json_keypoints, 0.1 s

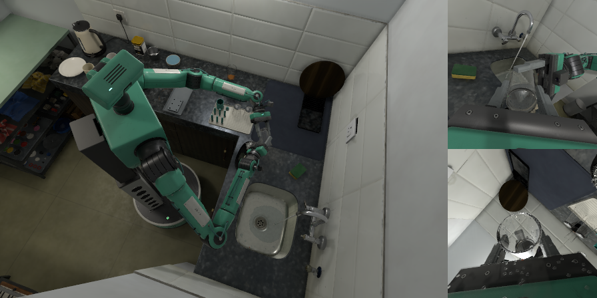R 634 -276 1102, 87 44 -20, -41 44 -80, 59. L 642 -249 1115, -28 -90 -35, -94 17 30, 53. Base. Camera 104 -646 2223, 24 35 -91, 86 -50 4
{"right": {"points": [529.4, -329.1, 1125.6, 650.3, -293.4, 1133.2, 618.5, -258.5, 1070.4]}, "left": {"points": [674.9, -141.4, 1156.9, 607.6, -242.7, 1126.2, 675.7, -255.3, 1104.5]}, "base": [0.0, 0.0, 0.000]}

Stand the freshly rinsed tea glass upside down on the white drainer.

{"right": {"points": [529.2, -329.1, 1126.0, 648.0, -291.1, 1130.1, 620.2, -260.6, 1075.0]}, "left": {"points": [674.8, -141.5, 1156.7, 612.2, -243.6, 1124.3, 671.2, -254.5, 1105.5]}, "base": [0.0, -0.2, 0.000]}
